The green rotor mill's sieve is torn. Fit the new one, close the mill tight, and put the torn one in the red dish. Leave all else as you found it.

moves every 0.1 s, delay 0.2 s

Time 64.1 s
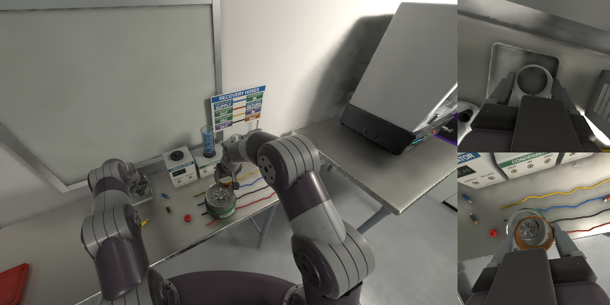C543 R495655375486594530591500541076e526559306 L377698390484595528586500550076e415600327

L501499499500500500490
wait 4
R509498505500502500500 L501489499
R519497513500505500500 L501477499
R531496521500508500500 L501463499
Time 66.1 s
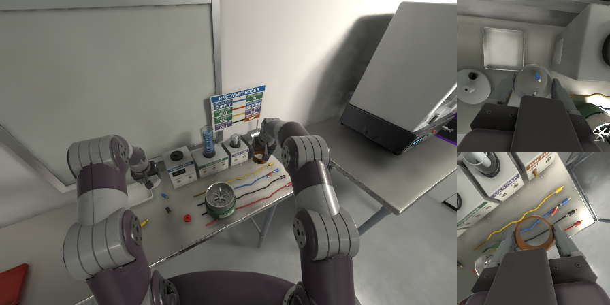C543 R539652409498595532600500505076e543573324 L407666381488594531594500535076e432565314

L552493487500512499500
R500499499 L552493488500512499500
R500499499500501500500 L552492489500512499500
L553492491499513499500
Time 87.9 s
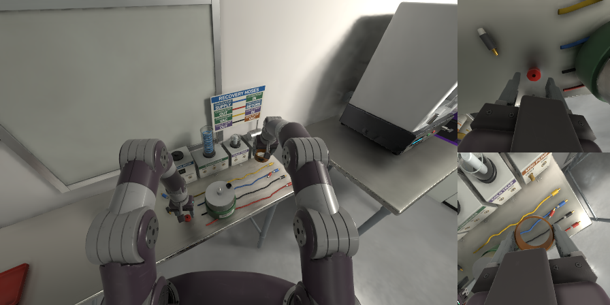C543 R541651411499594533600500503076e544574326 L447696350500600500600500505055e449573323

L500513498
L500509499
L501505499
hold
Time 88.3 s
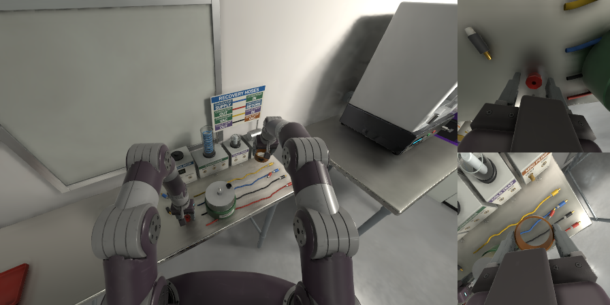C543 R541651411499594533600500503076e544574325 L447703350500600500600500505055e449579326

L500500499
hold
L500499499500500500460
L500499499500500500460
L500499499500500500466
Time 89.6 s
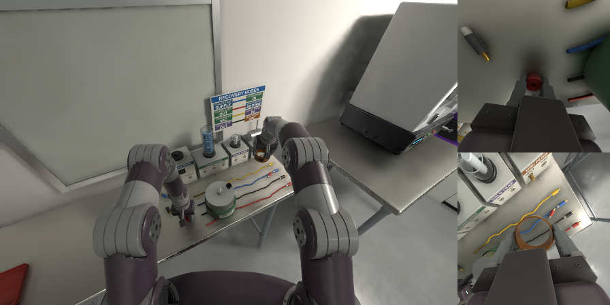C543 R541651411499595533600500503076e544574325 L447704350500600500600500505031e449580327

L501454499499480500500
L501448499499477500500
L501448499499475500500
L503452501499473499500
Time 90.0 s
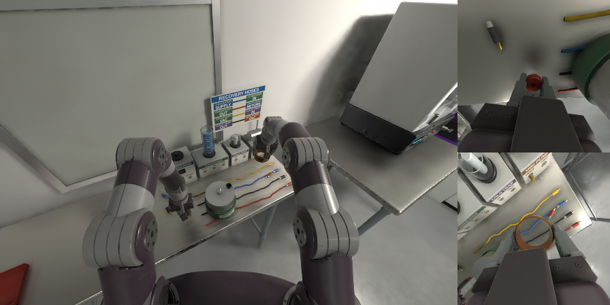C543 R541651410499595533600500503076e544574325 L448689350500600501597500524031e450568320

L507458503499471499500
L514466506499467500500
L521476509499463500500
L527486512499459500500
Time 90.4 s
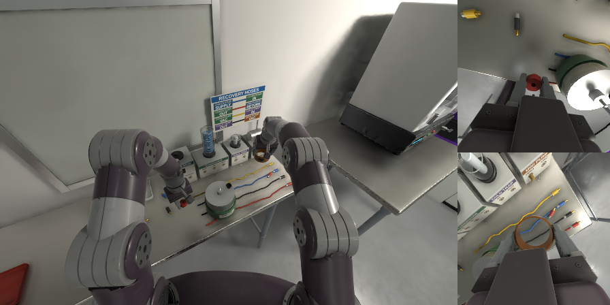C543 R541651411499595533600500503076e544574326 L449669351500600501580500560031e451555308

L532492514500455500500
L534496515500453500500
L535497516500452499500
L535497516500452499500
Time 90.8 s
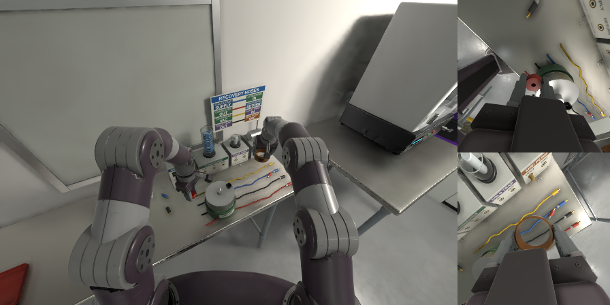C543 R541651411499594533600500503076e544574326 L460661356499600500530501595031e456554308

L535497515501452500500
L535498515501452500500
L533498515500453500500
L525501511500463500500
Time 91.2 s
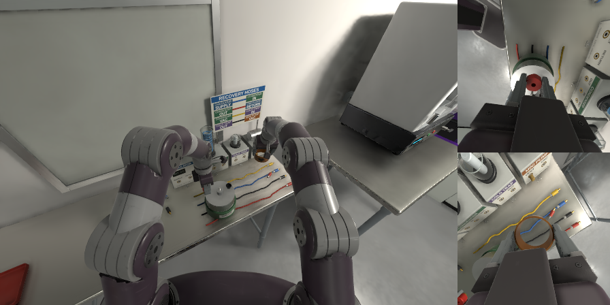C543 R541651411499594533600500503076e544574325 L475660363499600499459500591031e464558312

L516504507501476499500
L508505503501488499500
L502505499
L499503498
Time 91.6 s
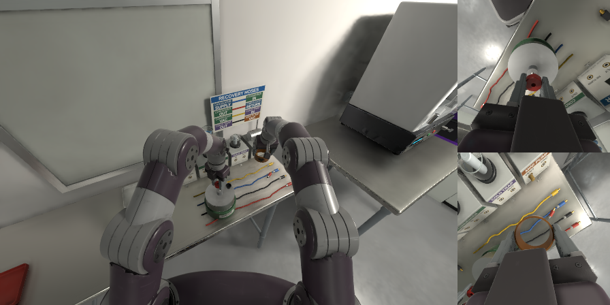C543 R541651410499595533600500503076e543574325 L486661369500600499417500555031e469562315

L499501499500500500500
hold
hold
hold
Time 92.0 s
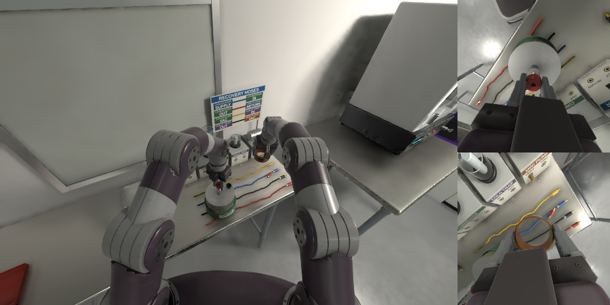C543 R541651411499594533600500503076e543574325 L487663369500600500415500552031e470563316

L499502498
L499506498
L500508499
L500508499
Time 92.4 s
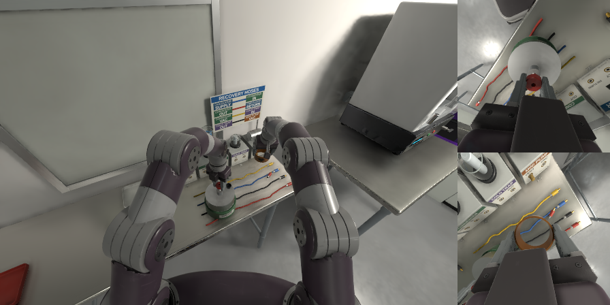C543 R541651411499594533600500503076e543574325 L487664369500600500415500552031e470563316

L499508499
L499506498
L500503498
hold
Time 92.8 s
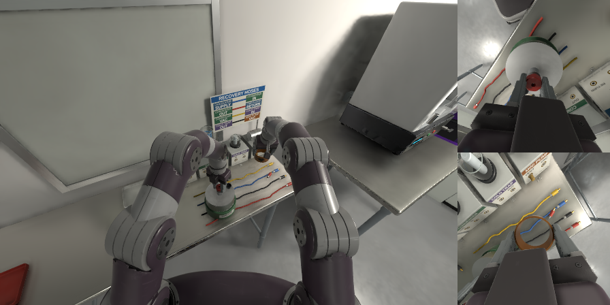C543 R541651410499595533600500503076e543574325 L487668369500600499415500552031e471565318

hold
hold
R500499499 L500501498500523500500
L500501498500546500500
L500501499500553499500
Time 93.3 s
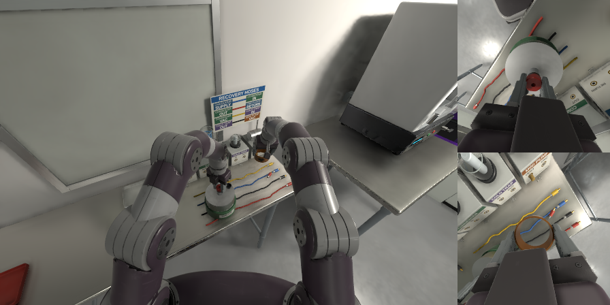C543 R541651411499595533600500503076e543574326 L487668369500600500415500553030e471566318

L500501499500555499500
L500501499500555499500
L500501499500555499500
L500501499500555499500
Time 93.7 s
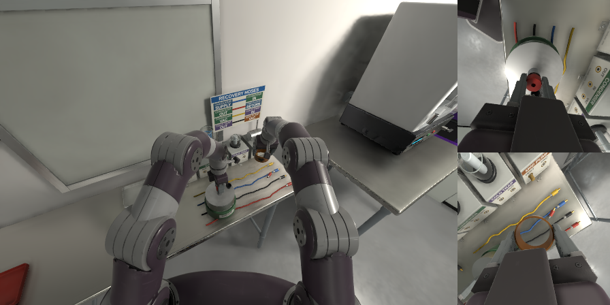C543 R541651411499594533600500503076e543574326 L487668369499600500473500596030e471566318

L500501499500555499500
L500501499500555499500
L500501499500555499500
L500501499500555499500
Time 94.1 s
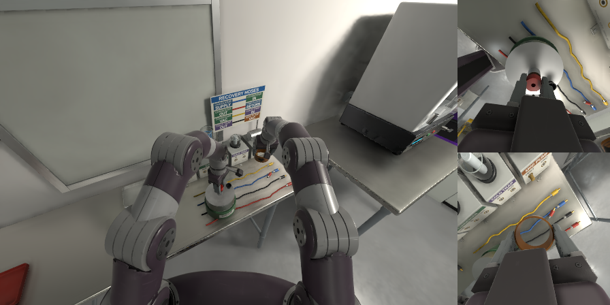C543 R541651411499594533600500503076e543574326 L487668369499600500554500584030e471566318

L500501499500555499500
L500501499500555499500
L500501499500555499500
L500501499500555499500
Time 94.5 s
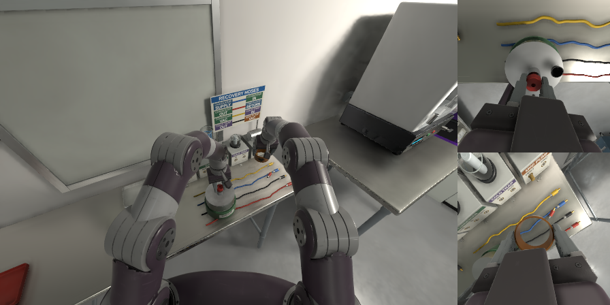C543 R541651411499594533600500503076e543574326 L487668369499600500598501517030e471566318

L500501499500555499500
L500501499500555499500
L500501499500555499500
L500501499500555499500
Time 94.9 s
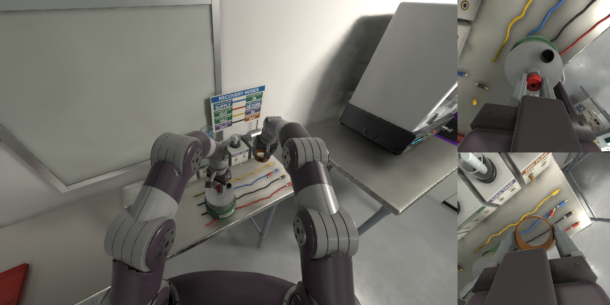C543 R541651411499594533600500503076e543574326 L487668369499600500579501439030e471566318

L500501499500555499500
L500501499500555499500
L500501499500555499500
L500501499500555499500
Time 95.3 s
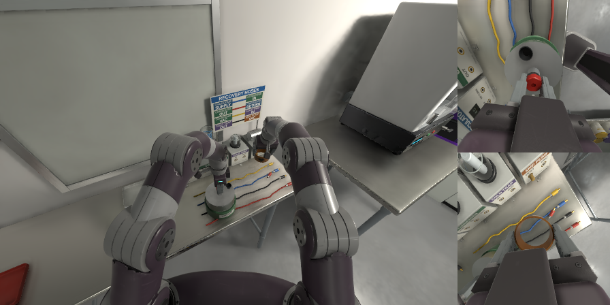C543 R541651411499594533600500503076e543574326 L487668369499600501508501400030e471566318

L500501499500555499500
L500501499500555499500
L500501499500555499500
L500501498500555499500
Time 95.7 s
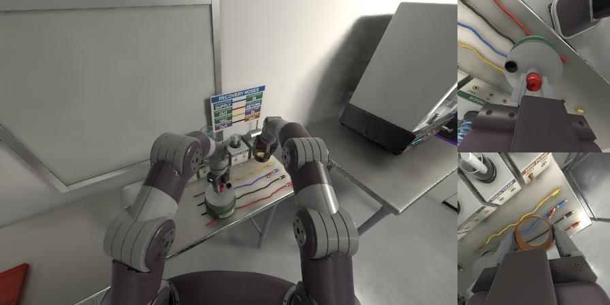C543 R541651411499594533600500503076e543574326 L487668369500600501432500427030e471566318

L500501498500551499500
L500501498499532499500
L500501498499512499500
hold
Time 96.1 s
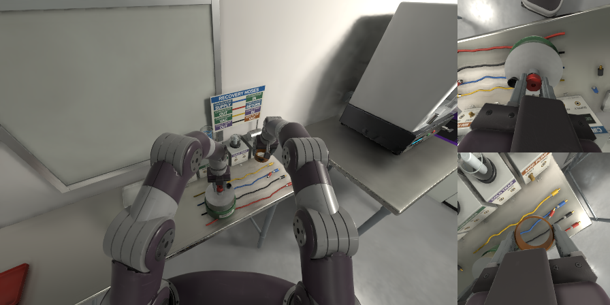C543 R541651411499595533600500503076e543574326 L487668369500600500400500498030e471566318

hold
L500501498500500500513
hold
hold
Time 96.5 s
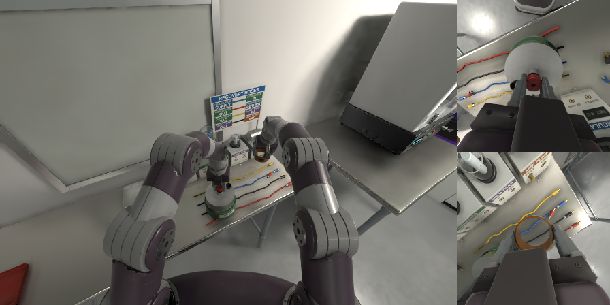C543 R541651411499594533600500503076e543574326 L487668369500600500400500508030e471566318

hold
L500499499500496499500
L500499499500477500500
L499499499499457500500
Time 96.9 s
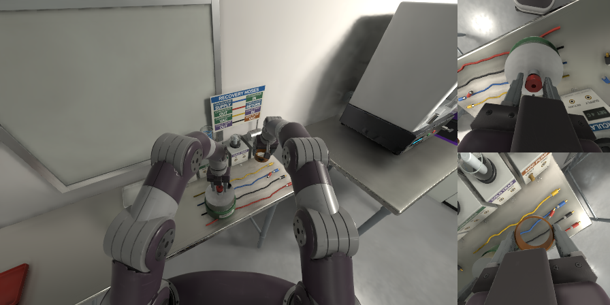C543 R541651411499595533600500503076e543574325 L487669369500600500400500508043e471566318

L499499499500448500500
L500499499500446501500
L500499499500445500500
L500499499500446500500
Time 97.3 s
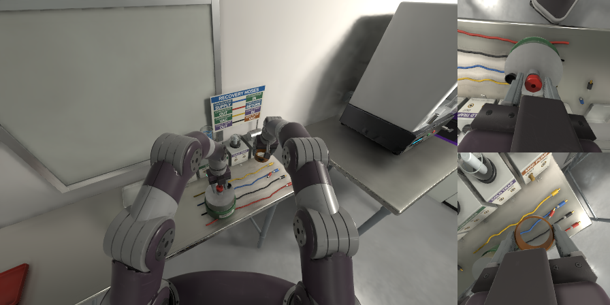C543 R541651411499595533600500503076e543574325 L487669369500600500410500455043e471566318

L499499499499446500500
L500499499499446500500
L500499499499445501500
L500499498500445501500
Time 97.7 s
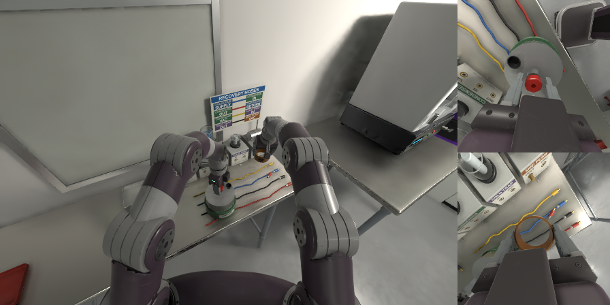C543 R541651411499594533600500503076e543574325 L487669369501600500473500404043e471566318

L499499498500446500500
L499499499500446500500
L499499499499445500500
L500499499499446500500
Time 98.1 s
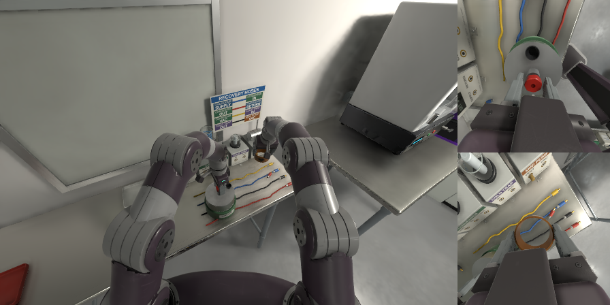C543 R541651411499595533600500503076e543574325 L487668369500600500553500415043e471566318

L500499499500446500500
L500499499500445501500
L500499498499445500500
L500499498500446500500
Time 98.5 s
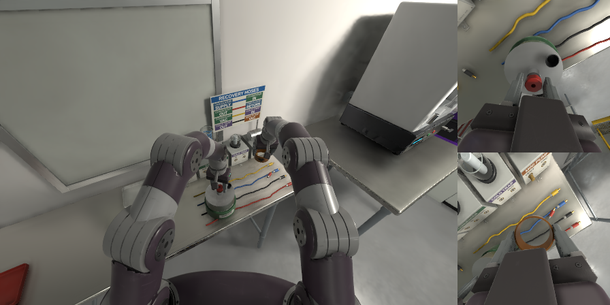C543 R541651411499595533600500503076e543574325 L487668369500600500598500482043e471566318

L499499499500446500500
L500499499500445500500
L500499499500446500500
L500499499500446500500
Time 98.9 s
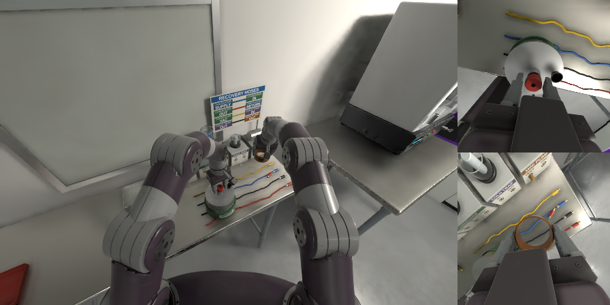C543 R541651411499595533600500503076e543574325 L487668369500600500580500561043e471566318

L499499499499446500500
L499499499499446500500
L500499499500445501500
L500499499500445501500
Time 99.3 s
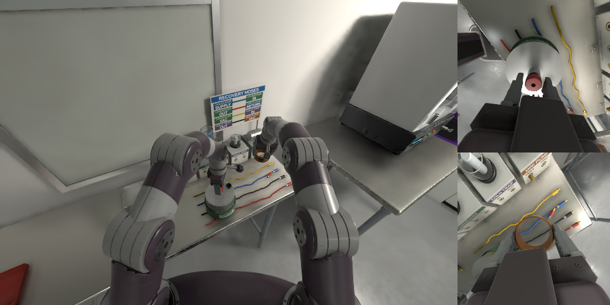C543 R541651411499595533600500503076e543574325 L487668369500600500509500600043e471566318

L500499499500446500500
L500499499500450500500
L499499498500469501500
L499499498500490501500
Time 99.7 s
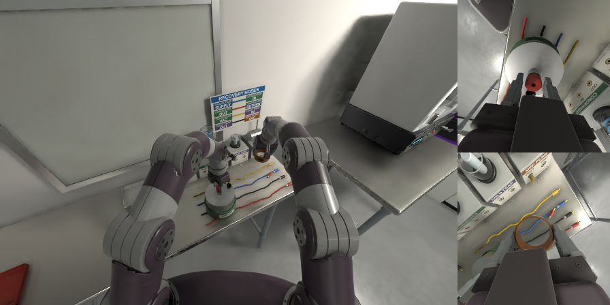C543 R541651411499595533600500503076e543574325 L487668369500600500432501574043e471566318

L500499499500498500500
L500499499500500500460
L500500499500501500460
L500500499500500500467
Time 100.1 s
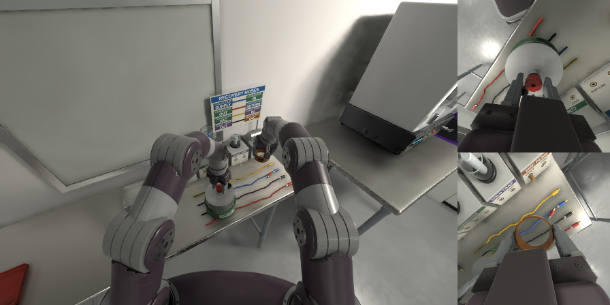C543 R541651411499595533600500503076e543574325 L487668369500600499414500552043e471566318

hold
L500500499500504500500
L500500499501524499500
L500500499501544499500
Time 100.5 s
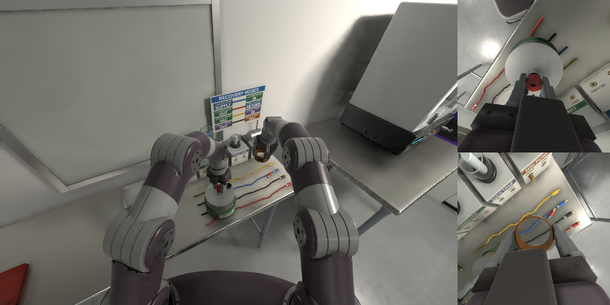C543 R541651411499594533600500503076e544574326 L487668369500600499415500552032e471567318

L500500499500552500500
L500500499500554499500
L500500499500555499500
L500500499500555499500
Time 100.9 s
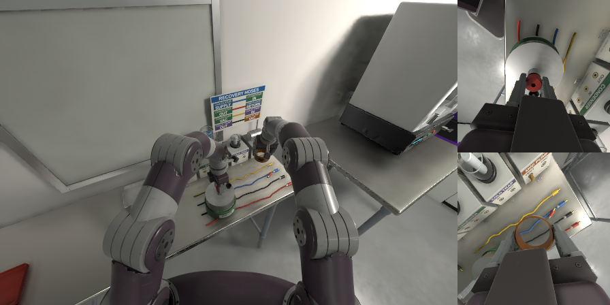C543 R541651411499595533600500503076e544574326 L487668369499600500464500593032e471566318

L500500499500554499500
Re500503501 L500500499501554499500e501498503
L500500499501555499500
L500500499500555499500
